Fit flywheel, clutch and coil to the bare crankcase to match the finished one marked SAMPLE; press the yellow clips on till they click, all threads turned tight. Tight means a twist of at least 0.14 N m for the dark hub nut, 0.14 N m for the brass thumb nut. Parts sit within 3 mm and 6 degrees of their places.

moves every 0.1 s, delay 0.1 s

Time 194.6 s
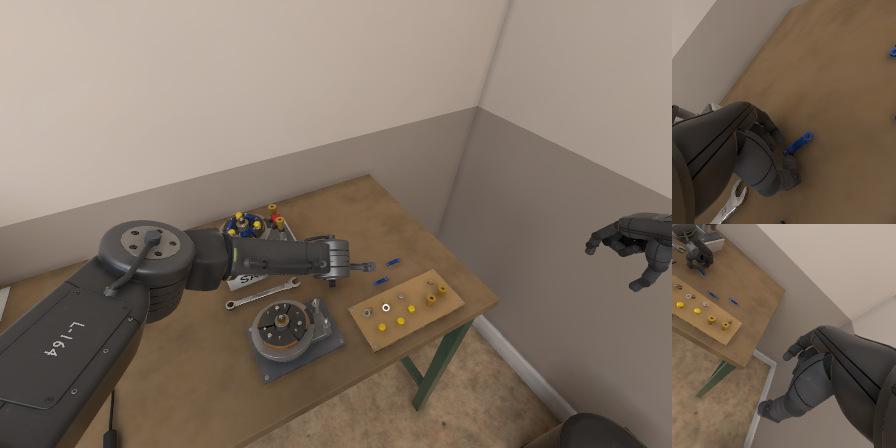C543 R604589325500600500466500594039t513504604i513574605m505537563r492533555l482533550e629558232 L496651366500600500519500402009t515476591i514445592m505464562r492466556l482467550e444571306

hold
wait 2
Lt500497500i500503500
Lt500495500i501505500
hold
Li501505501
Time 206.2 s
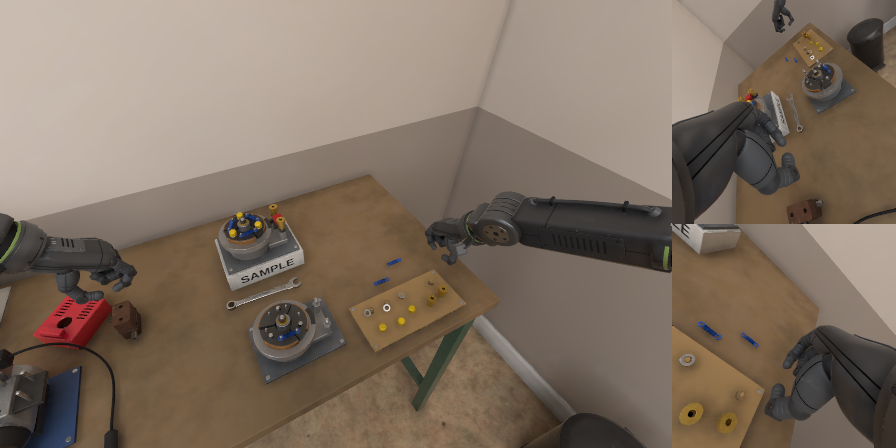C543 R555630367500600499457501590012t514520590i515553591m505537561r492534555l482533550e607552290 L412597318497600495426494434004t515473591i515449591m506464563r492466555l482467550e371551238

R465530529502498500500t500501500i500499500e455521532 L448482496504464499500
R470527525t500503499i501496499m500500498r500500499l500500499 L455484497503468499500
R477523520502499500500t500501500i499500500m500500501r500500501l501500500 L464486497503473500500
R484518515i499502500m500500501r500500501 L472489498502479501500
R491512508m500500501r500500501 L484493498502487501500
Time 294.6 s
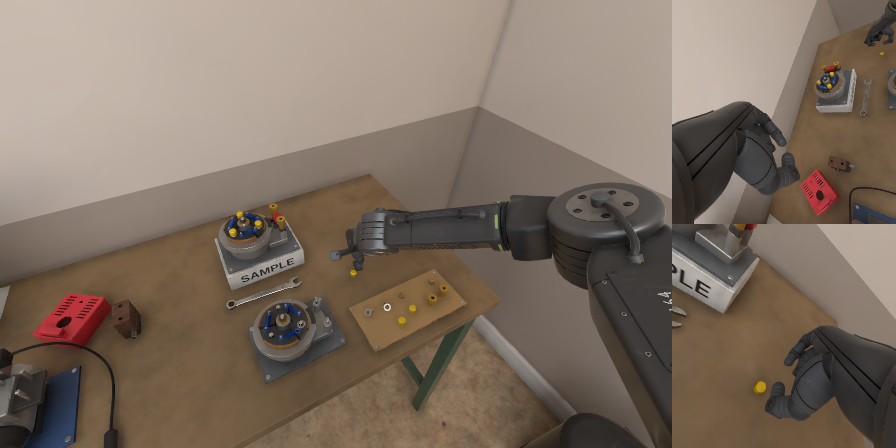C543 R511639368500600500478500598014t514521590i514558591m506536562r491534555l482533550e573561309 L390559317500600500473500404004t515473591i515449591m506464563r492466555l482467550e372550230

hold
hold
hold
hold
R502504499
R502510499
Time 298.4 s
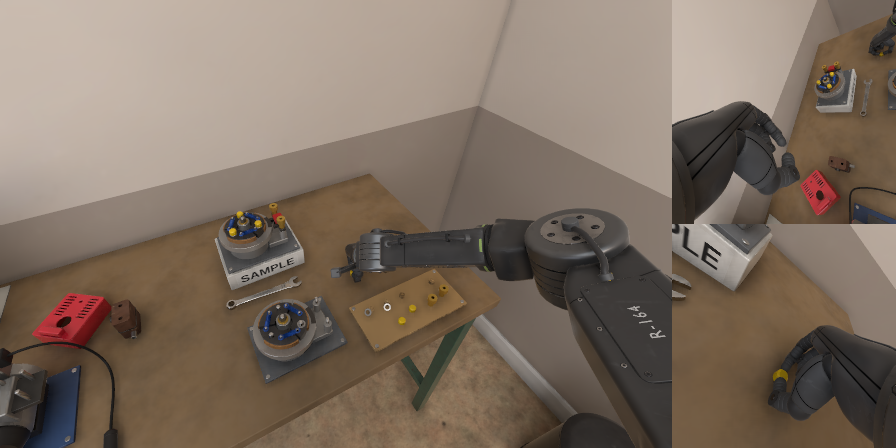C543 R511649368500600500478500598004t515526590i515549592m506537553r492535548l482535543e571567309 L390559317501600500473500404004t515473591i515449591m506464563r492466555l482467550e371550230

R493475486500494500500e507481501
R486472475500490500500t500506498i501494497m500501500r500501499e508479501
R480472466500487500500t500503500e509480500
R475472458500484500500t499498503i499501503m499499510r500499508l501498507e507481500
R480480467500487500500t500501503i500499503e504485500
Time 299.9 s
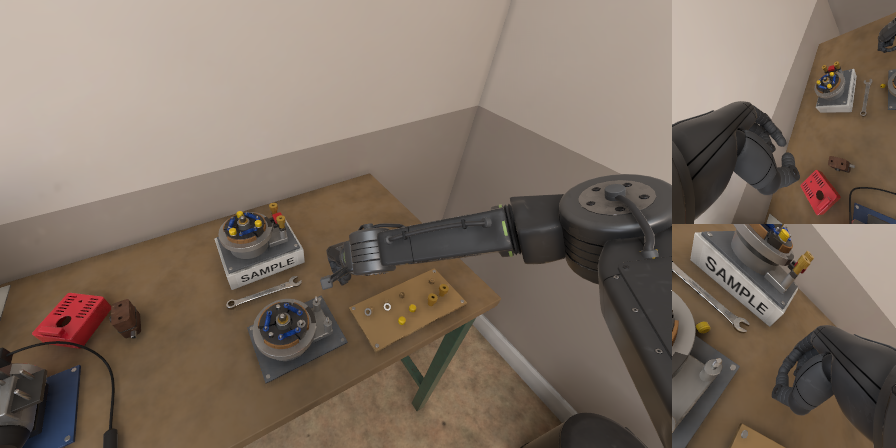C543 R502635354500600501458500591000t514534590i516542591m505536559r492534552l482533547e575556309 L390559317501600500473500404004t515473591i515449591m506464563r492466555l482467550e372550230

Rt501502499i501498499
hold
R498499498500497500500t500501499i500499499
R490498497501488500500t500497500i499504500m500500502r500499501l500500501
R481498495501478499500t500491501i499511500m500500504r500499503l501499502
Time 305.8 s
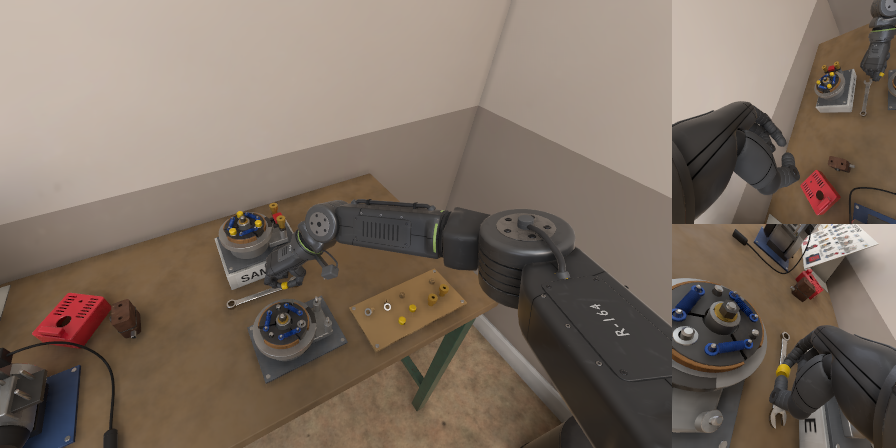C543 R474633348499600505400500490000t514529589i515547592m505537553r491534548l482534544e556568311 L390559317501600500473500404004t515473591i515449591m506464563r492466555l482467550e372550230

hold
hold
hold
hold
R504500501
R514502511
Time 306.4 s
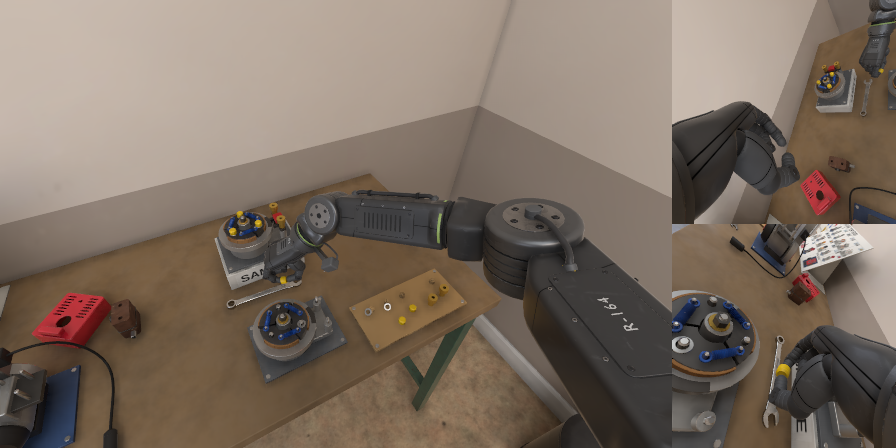C543 R474630348499600505401500490001t515529590i515547592m505538553r491535547l482535543e557565311 L390559317501600500473500404004t515473591i515449591m506464563r492466555l482467550e372550230

R534505529500501500500e506504499
R557506547e509506498
R577504557e510504498
R586500556e507503499
R584496546e504500500
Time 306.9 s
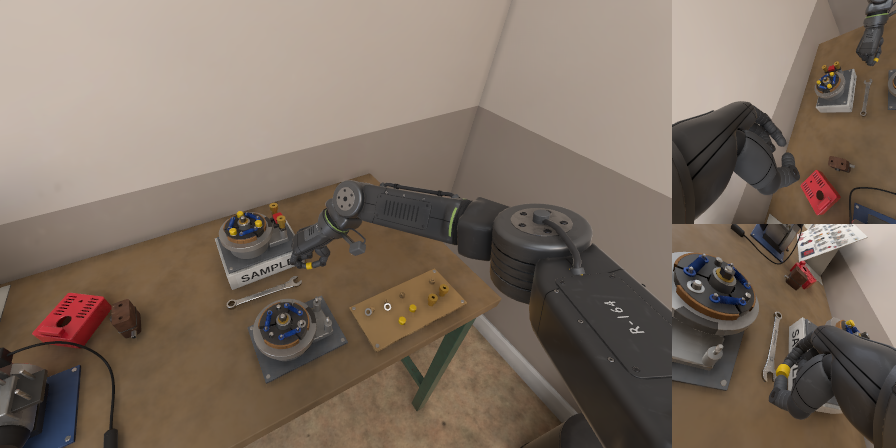C543 R490632361499600504400500491001t515529590i515547592m505538553r491535547l482535543e560567311 L390559317500600500473500404004t515473591i515449591m506464563r492466555l482467550e372550230

R569493533e499499500
R548493520
R526495510501499499500
Rt500503500i502493495r500501499
hold
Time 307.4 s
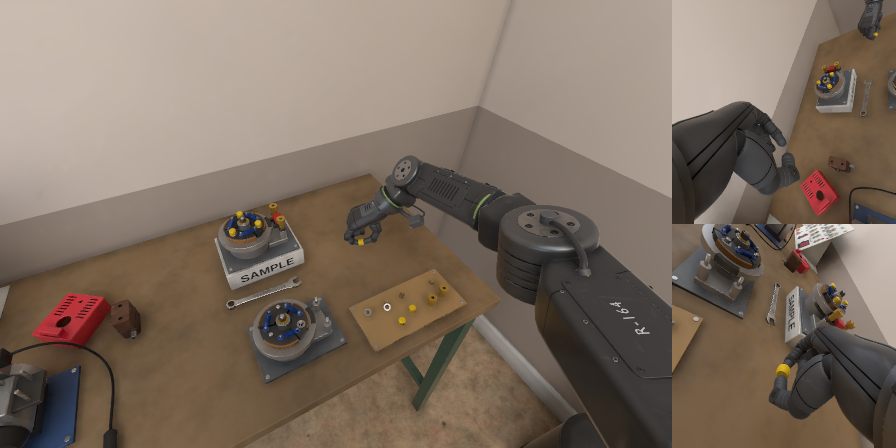C543 R515630375499600505400499491001t515529590i515547592m505538553r491535547l482535543e561567310 L390559317500600500473500404004t515473591i515449591m506464563r492466555l482467550e371550230

hold
R501499498
hold
R501501498
R501508498
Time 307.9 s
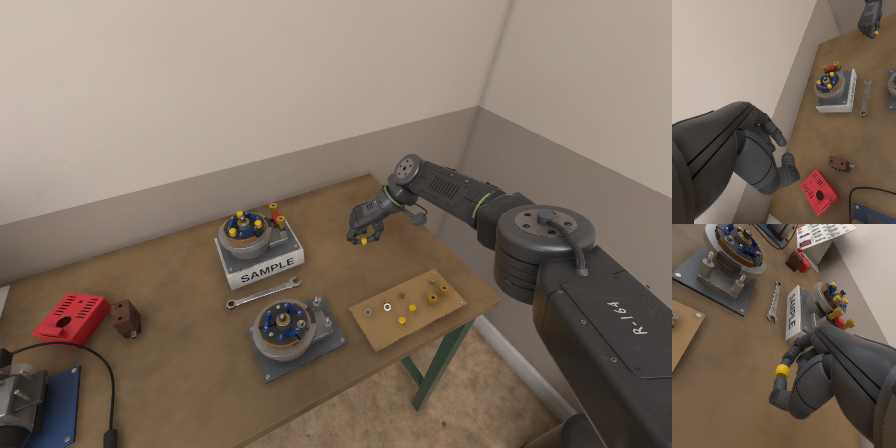C543 R516630376500600505401500490001t515528590i517546592m505538553r492536547l482535543e561567310 L390559317500600500473500404004t515473591i515449591m506464563r492466555l482467550e371550230

R501516498
R501524498
R501528499
R501527496e449522491
R501518495e460516492
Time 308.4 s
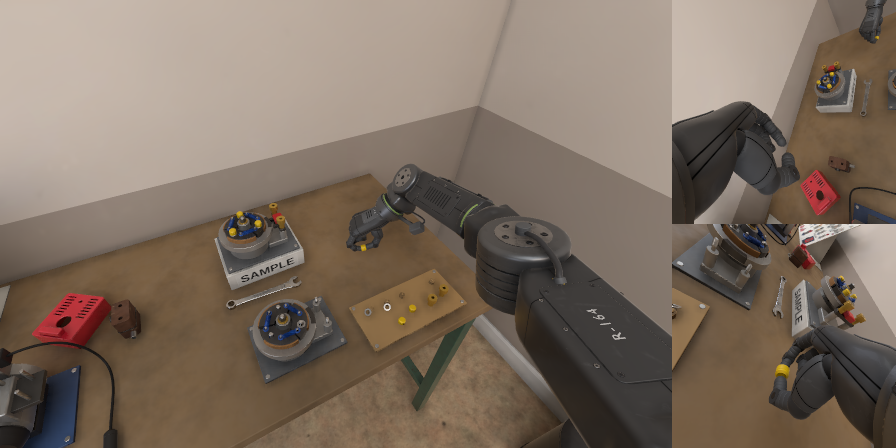C543 R516637376499600505401500490001t515528590i517546592m505538553r492536547l482535543e554572310 L390559317500600500473500404004t515473591i515449591m506464563r492466555l482467550e371550230

Re478507495
hold
hold
Rt501505498
hold
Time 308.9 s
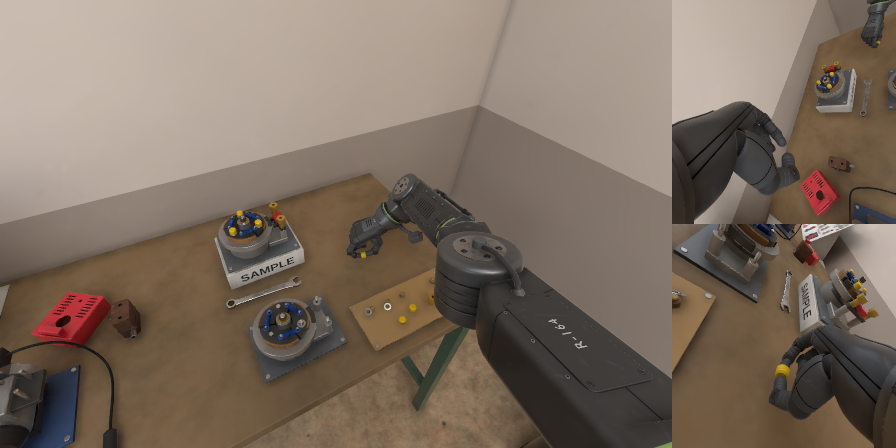C543 R516642375499600505401500490001t515528590i517546592m505538553r492536547l482535543e543575308 L390558317500600500473500404004t515473591i515449591m506464563r492466555l482467550e372550230

hold
hold
hold
hold
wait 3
Re493503498
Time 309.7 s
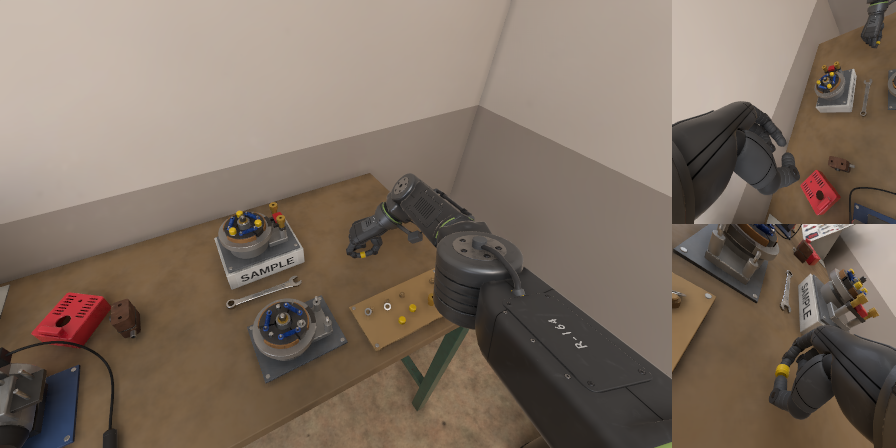C543 R516641375500600505401500490001t515529590i517546592m505538553r492536547l482535543e543575308 L390558317501600500473500404004t515473591i515449591m506464563r492466555l482467550e372550230

Le501500502
Re494504499
Le501499502
R501499498e496504499 Le500499501
Rt502504499i500493495
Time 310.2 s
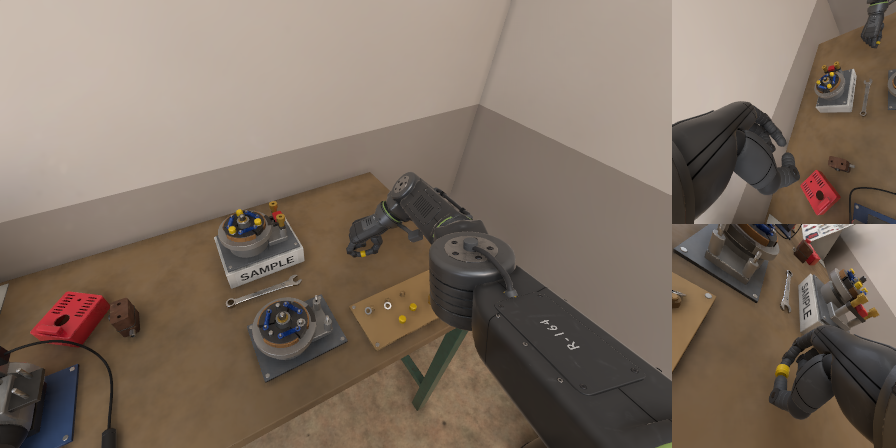C543 R516641375500600505401500490001t515529590i517546592m505538553r492536547l482535543e542575308 L390557317500600500473500404004t515473591i515449591m506464563r492466555l482467550e372549231

hold
hold
hold
R501499498
hold
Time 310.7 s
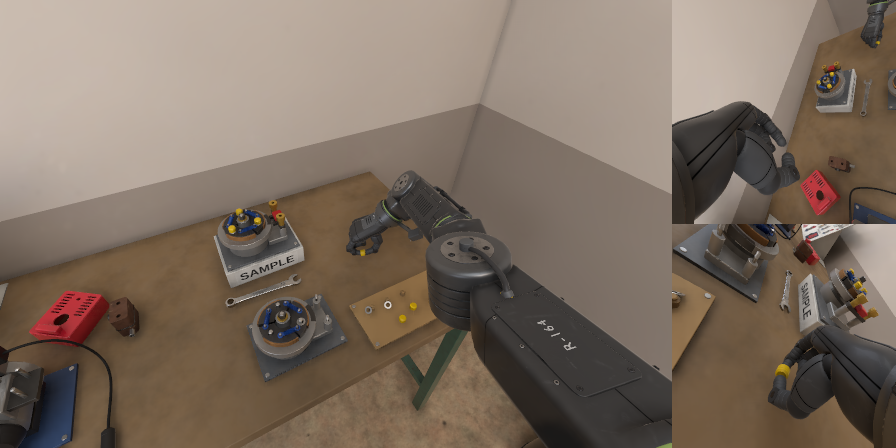C543 R516640375500600505401500490001t516528590i516546592m505538553r492536547l482535543e541575308 L390557317500600500473500404004t515473591i515449591m506464563r492466555l482467550e372549230

hold
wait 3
R501499498500501501500
R501500498
R501502497
R501504497
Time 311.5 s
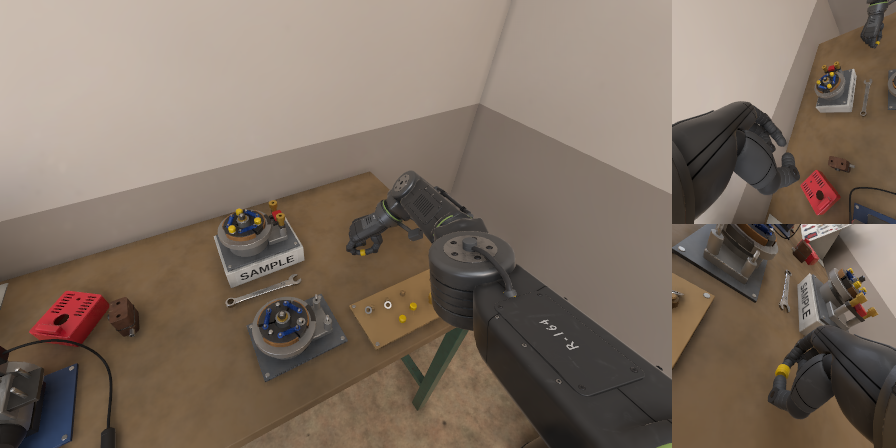C543 R516640375499600505400500491001t516528590i516546592m505538553r492536547l482535543e542576308 L390557317501600500473500404004t515473591i515449591m506464563r492466555l482467550e372549230

R501505497e522500503
R501505497e523499502
R502505496e512501501
R501504495e501503499
R501502496
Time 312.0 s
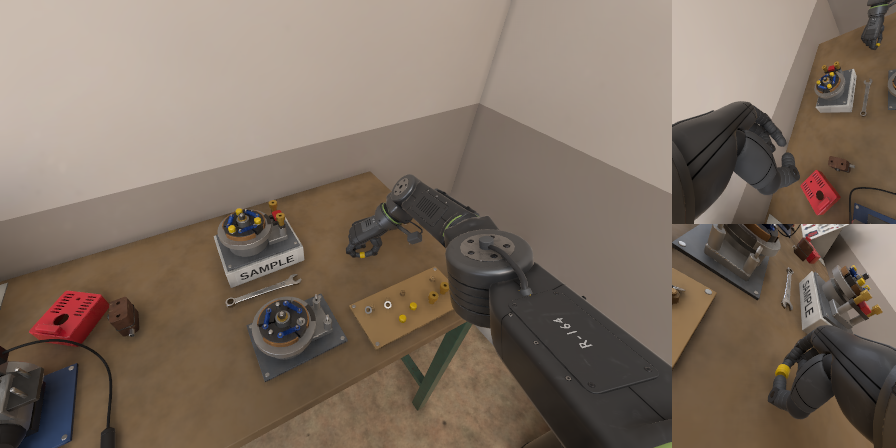C543 R516643375499600505400500491001t516528590i516546592m505538553r492536547l482535543e548576308 L390557317500600500473500404004t515473591i515449591m506464563r492466555l482467550e371549230

hold
hold
hold
hold
Rt500504499
R501499497e505500500
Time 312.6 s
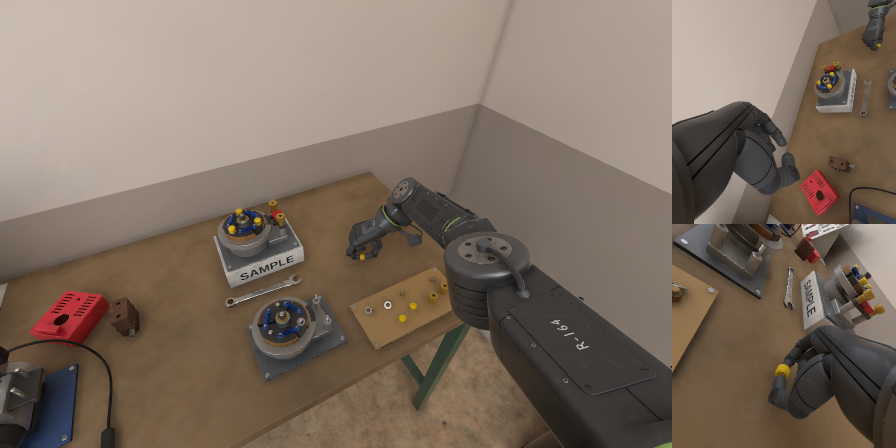C543 R516643375499600505400499491001t516528590i516546592m505538553r492536547l482535543e547576308 L390557317500600500473500404004t515473591i515449591m506464563r492466555l482467550e372549230

R501500497e509499501
Re509499500
hold
hold
hold
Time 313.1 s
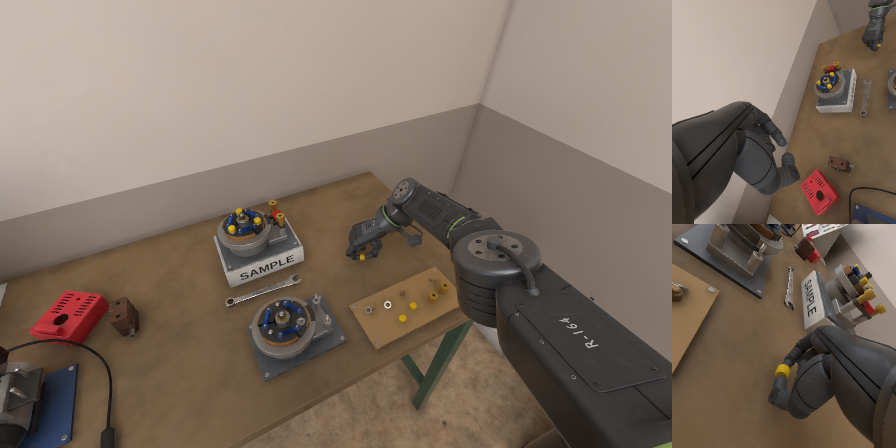C543 R516643375499600505400500491001t515528590i516546592m505538553r492536547l482535543e550576309 L390557317500600500473500404004t515473591i515449591m506464563r492466555l482467550e372549230

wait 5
Re506500501
Le501500502
Re511501501 Le500500502
hold
Re513501502 Le501499501
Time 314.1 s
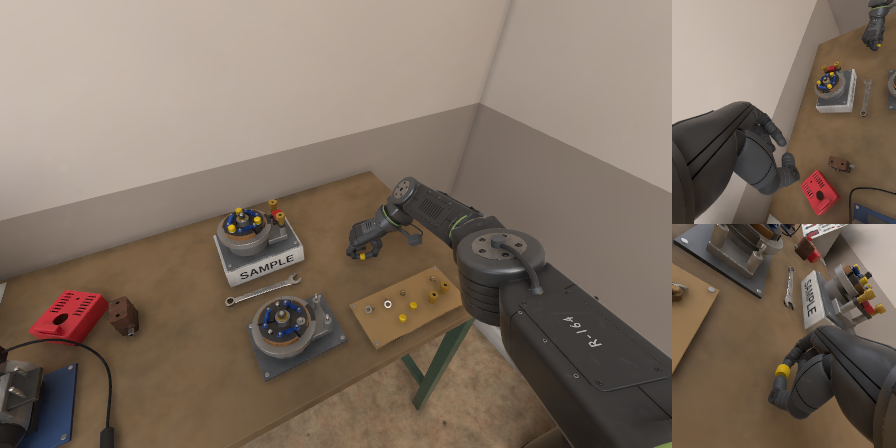C543 R516643375499600505400500491001t515528590i516546592m505538553r492536547l482535543e553575309 L390556317500600500473500404004t515473591i515449591m506464563r492466555l482467550e372548230

hold
Re509502501 Le501499501
R501498498
Re508504501 Le501500502
hold
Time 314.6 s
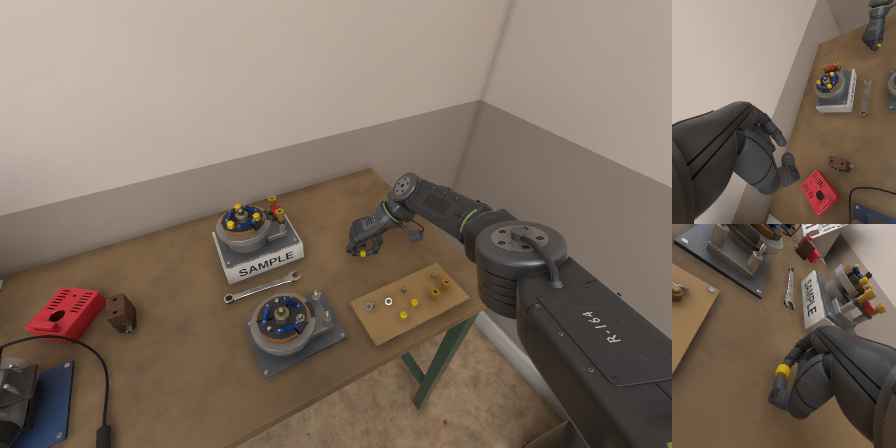C543 R516640375499600505400500491001t515528590i516546592m505538553r492536547l482535543e557572310 L390553317501600500473500404004t515473591i515449591m506464563r492466555l482467550e372544230

Re507504501 Le501502502
hold
Re506504501 Le501501501
L501499498
Re505505501 Le502497499
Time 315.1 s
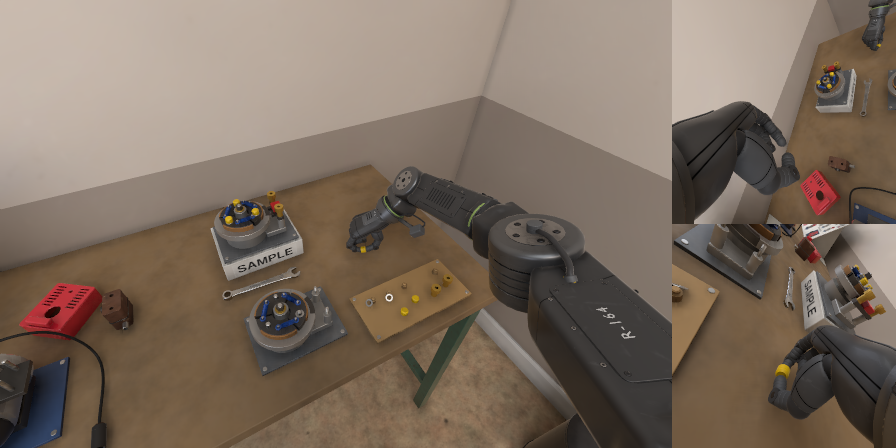C543 R516636375499600505400500491001t515528590i516546592m505538553r492536547l482535543e560570310 L390549317501600500473500404004t515473591i515449591m506464563r492466555l482467550e372541230

hold
Re504505501 Le503495498
hold
hold
Re502504500 Le502497499
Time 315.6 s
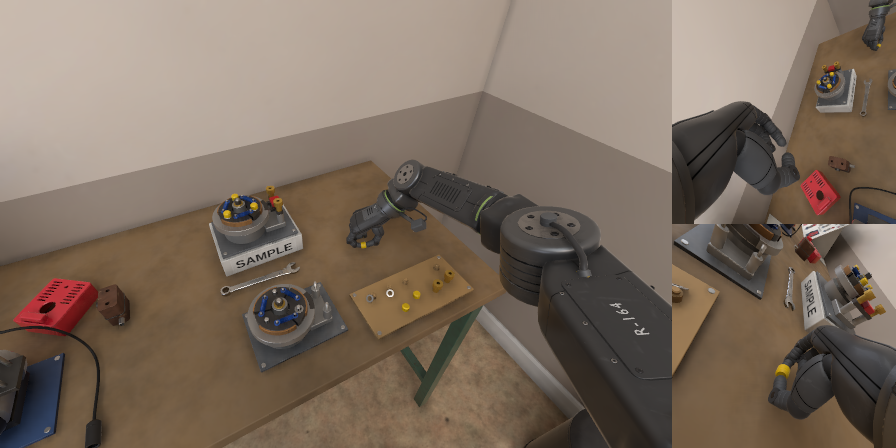C543 R516632375499600505400500491001t515528590i516546592m505538553r492536547l482535543e562567310 L390546317501600500473500404004t515473591i515449591m506464563r492466555l482467550e373536230

hold
hold
Re501503500 Le502497500
hold
hold
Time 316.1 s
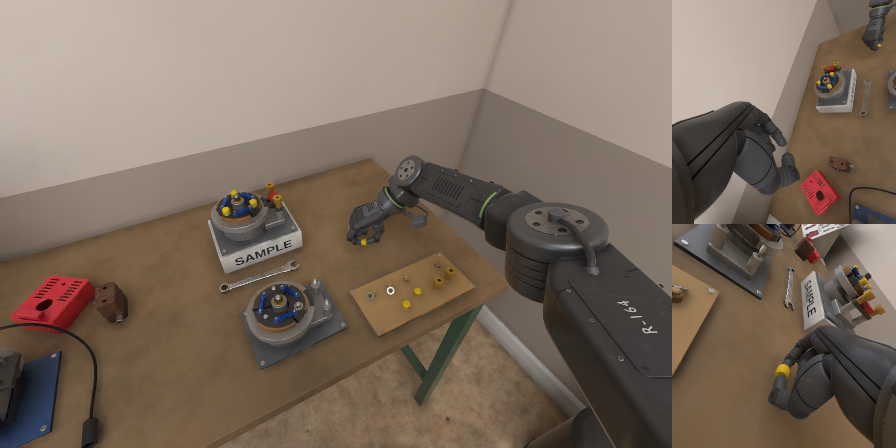C543 R516630375499600505400499491001t515528590i516546592m505538553r492536547l482535543e564566310 L390543317501600500473500404004t515473591i515449591m506464563r492466555l482467550e374533229

hold
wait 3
R501500499
R501500501500499499500
R501501501t499504500
R500502501
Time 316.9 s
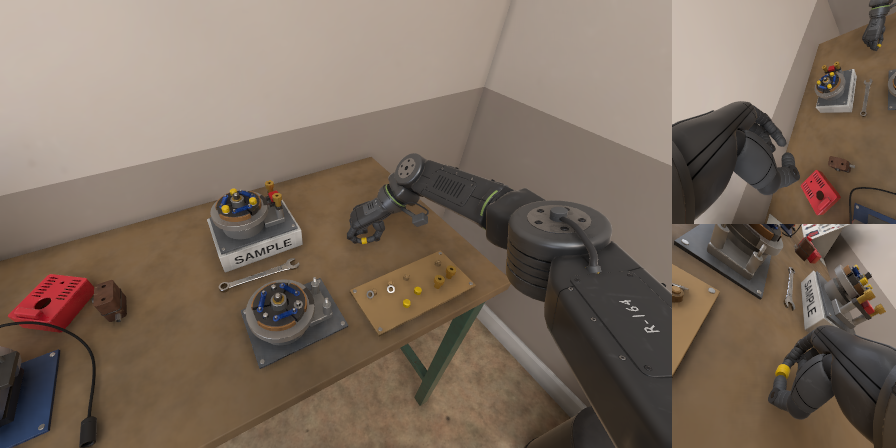C543 R516629375499600505400500490001t515528590i516546592m505538553r492536547l482535543e563566311 L390542317500600500473500404004t515473591i515449591m506464563r492466555l482467550e374532229

R501504499501500500500
R501505499
R501505499
R501503499
hold
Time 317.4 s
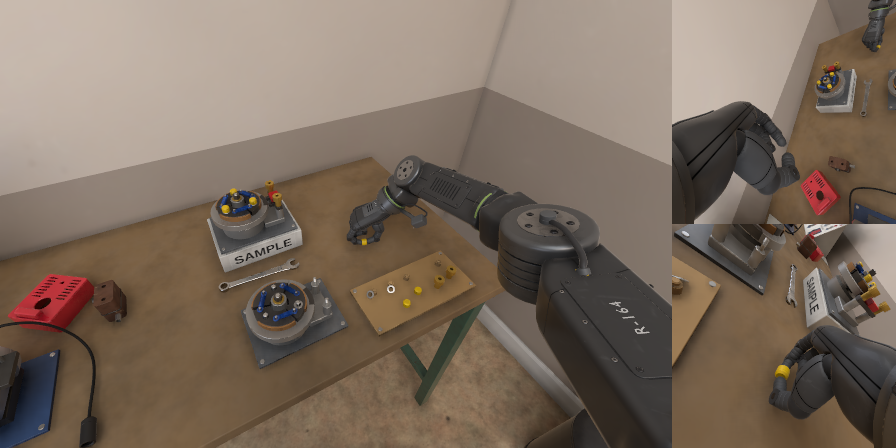C543 R516631375500600506401500490002t514528591i516546592m505538553r492536547l482535543e561567310 L390542317501600500473500404004t515473591i515449591m506464563r492466555l482467550e374532229

hold
hold
R501500498
R501503498
R501505498
R501506498
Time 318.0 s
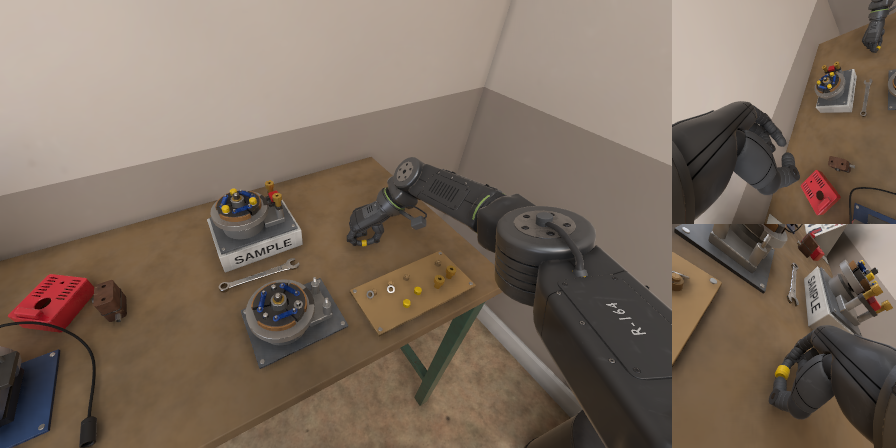C543 R516632375500600506400500490002t514528591i516546592m505538553r492536547l482535543e560568310 L390542317501600500473500404004t515473591i515449591m506464563r492466555l482467550e374532229

R500506498
R501505498
R501503499t501505498
hold
hold
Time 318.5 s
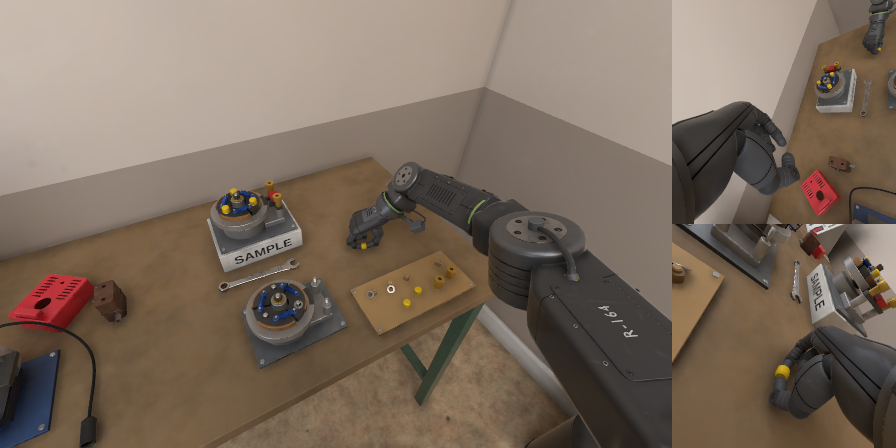C543 R516634375500600506401500490002t515528591i516546592m505538553r492536547l482535543e559569310 L390542317501600500473500404004t515473591i515449591m506464563r492466555l482467550e374532229

hold
Rt500504499i501494497
Rt500502500i500498499
Rt500499500i500501500
hold
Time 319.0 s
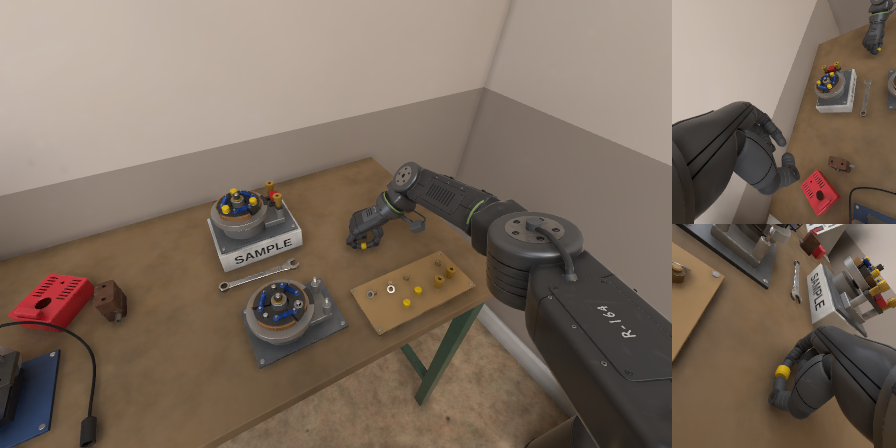C543 R516634376500600506401500490002t515527591i516546592m505538553r492536547l482535543e559569310 L390542317501600500473500404004t515473591i515449591m506464563r492466555l482467550e374532229

Rt500498500i500502500
Rt500497500i500503500
Rt500495500i499507500m500500501r500500501l500500501
R501500498t499491500i498512500m500499504r500499503l500499502
Rt499494500i498512500m500498506r500497504l501498503
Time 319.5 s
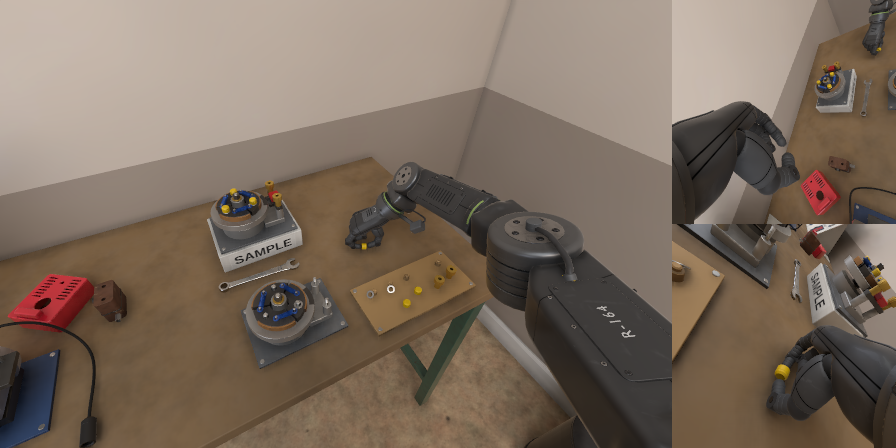C543 R516635376500600506401500490009t515523591i515551591m505538553r492536547l482535543e559570310 L390542317501600500473500404004t515473591i515449591m506464563r492466555l482467550e374532229

Ri498510500m500499506r500499505l500499504
Rm500500505r500499503
Rt500501500i500502501m500500504r500500505l500500504
Rt500503499i500496500m500500502r500500503
R501497498t501506498i501493499m500500498r500501499l501500500
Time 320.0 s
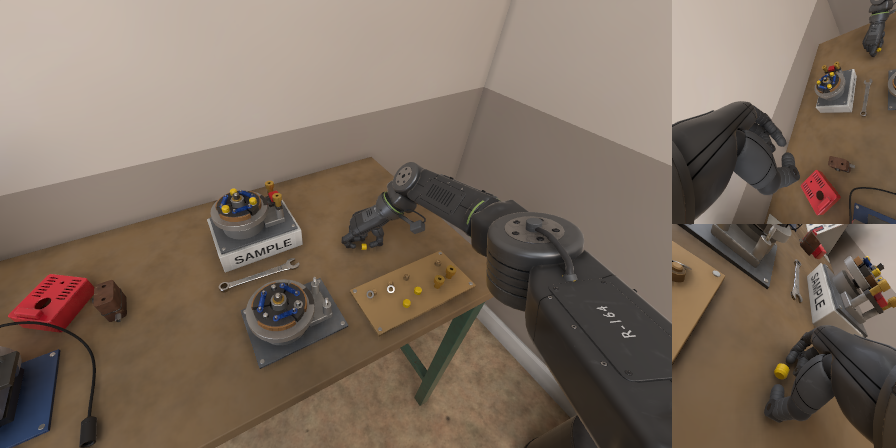C543 R516635376500600506400500490018t514519591i514562591m505537562r492534554l482533549e559570310 L390542317501600500473500404004t515473591i515449591m506464563r492466555l482467550e374532229

R501493498i501493499r500500497l501500498
R501487498t501504499i501495499m500500497
R501482498t500503500m500500497r500500498l500500498
R501479498t499495502i499503502m500500503r500500503l500500503
R501479498t499496502r500500504
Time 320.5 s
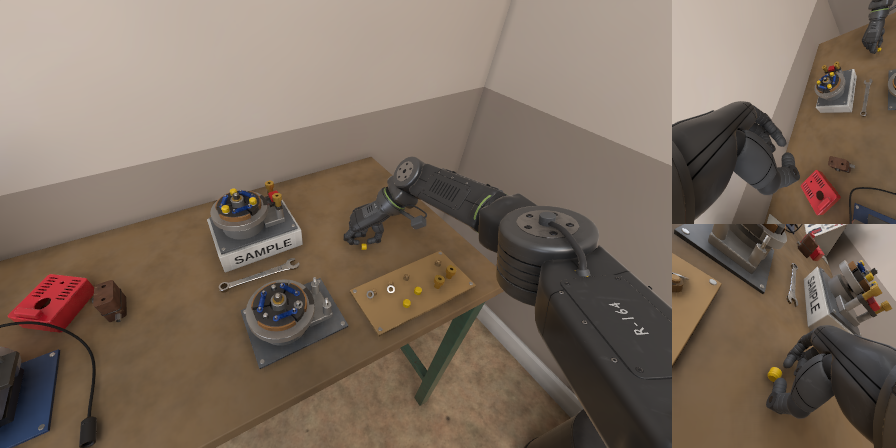C543 R516630375500600506401500490008t514525589i515554590m505537558r492534552l482533547e562566310 L390542317501600500473500404004t515473591i515449591m506464563r492466555l482467550e374532229

R501484499m500500504
Ri500501500l500500501
hold
hold
hold
R501494498497506500500
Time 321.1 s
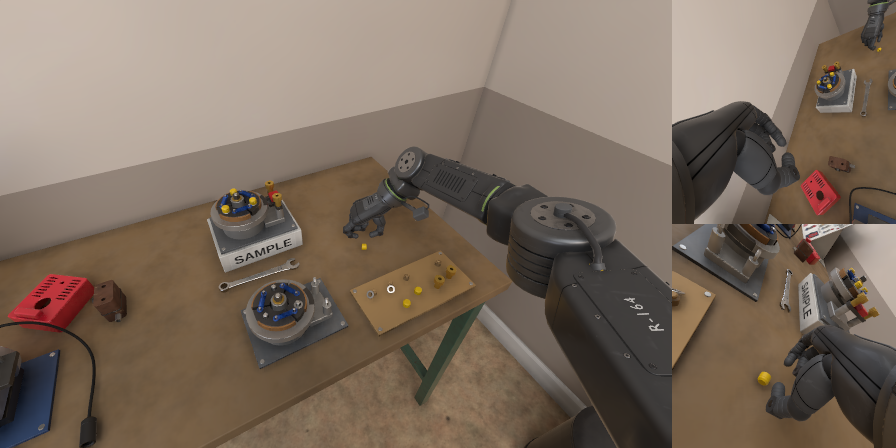C543 R516626375500600506400500490013t514521591i514558592m505537562r492534556l482533550e564564311 L390542317501600500473500404004t515473591i515449591m506464563r492466555l482467550e374532229

R502490499494512500500
R504490500490522501500
R505495500487530502500
R506499500484535503500e515493497
R506501500484536505500
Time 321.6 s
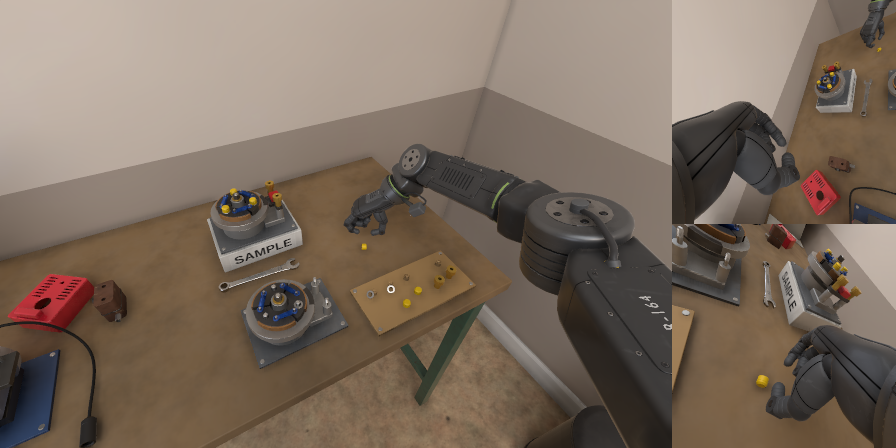C543 R517624375499600494401500516013t514521591i514558592m505537562r492534556l482533550e567562310 L390542317501600500473500404004t515473591i515449591m506464563r492466555l482467550e374532229

R507503499484537507500
R507504499485537508500
R507504499486537510500
R507504499487537511500
R507504498488537513500
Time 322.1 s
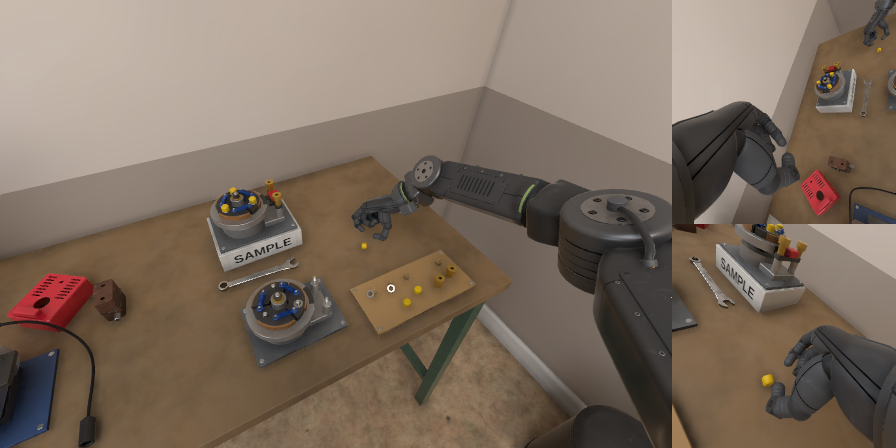C543 R519625375477594476428500569013t514521591i514558592m505537562r492534556l482533550e578560308 L390542317501600500473500404004t515473591i515449591m506464563r492466555l482467550e374532229

R507504498490537514500
R507505497491537516500
R507505496493537516500
R506505496495537517500
R505504496496535516500
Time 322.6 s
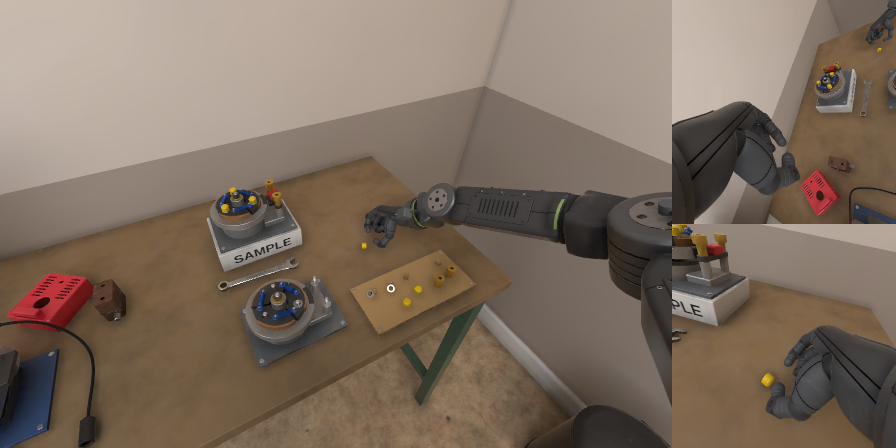C543 R520626375449585483469500595013t514521591i514558592m505537562r492534556l482533550e587558305 L390542317501600500473500404004t515473591i515449591m506464563r492466555l482467550e374532229

R504503496498525512500
hold
hold
R501499500500501501500
hold
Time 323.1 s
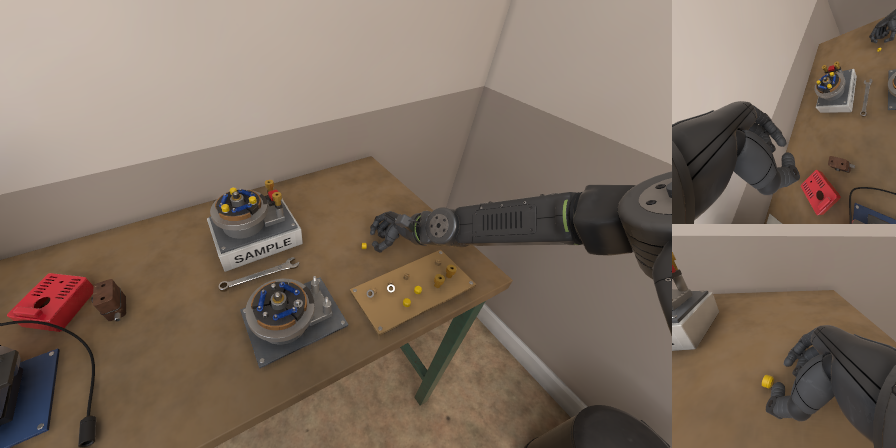C543 R521627374436577497495500600013t514521591i514558592m505537562r492534556l482533550e587551304 L390542317501600500473500404004t515473591i515449591m506464563r492466555l482467550e374532229

hold
hold
R498503498
R494507498
R491511498
R490512499
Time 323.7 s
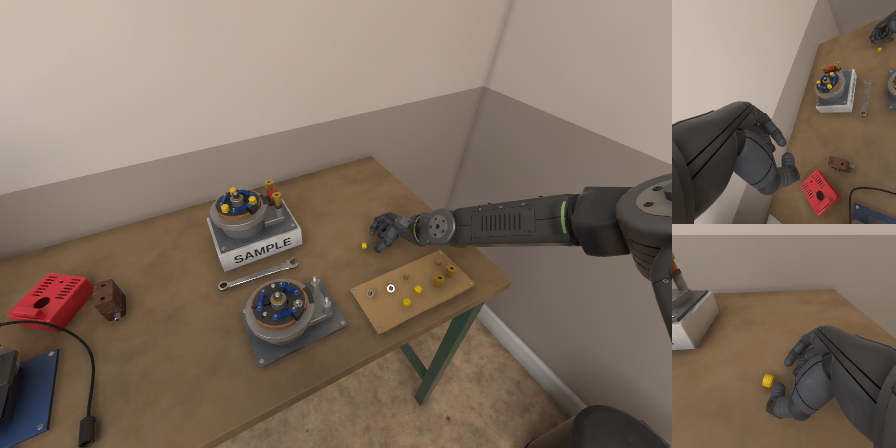C543 R520628374436577497495500600013t514521591i514558592m505537562r492534556l482533550e587552305 L390542317500600500473500404004t515473591i515449591m506464563r492466555l482467550e374532229

R491511499
R492509498
hold
hold
R500501499
